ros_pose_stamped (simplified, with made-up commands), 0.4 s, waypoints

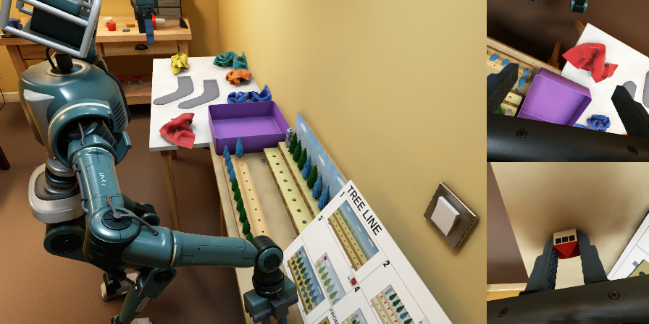R 327 -689 -1, 1 -37 -93, 100 4 -1, 25. L 269 103 445, 0 0 -100, 0 100 0, 110. Base. Camera 86 -974 758, 35 71 -61, 90 -42 3
right_pose: {position: {x: 0.3267, y: -0.6891, z: -0.0007}, orientation: {x: 0.678, y: 0.710, z: -0.134, w: 0.134}}
right_gripper: {position: 0.0252}
left_pose: {position: {x: 0.2693, y: 0.1033, z: 0.4455}, orientation: {x: 0.001, y: -1.000, z: 0.001, w: 0.000}}
left_gripper: {position: 0.1100}
base: {forward: 0.0000, left: 0.0000, turn_left: 0.000}

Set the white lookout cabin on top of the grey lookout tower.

right_pose: {position: {x: 0.3257, y: -0.6737, z: 0.0321}, orientation: {x: 0.678, y: 0.710, z: -0.134, w: 0.133}}
right_gripper: {position: 0.0225}
left_pose: {position: {x: 0.2692, y: 0.1033, z: 0.4455}, orientation: {x: 0.001, y: -1.000, z: 0.001, w: 0.000}}
base: {forward: -0.0001, left: -0.0001, turn_left: 0.000}
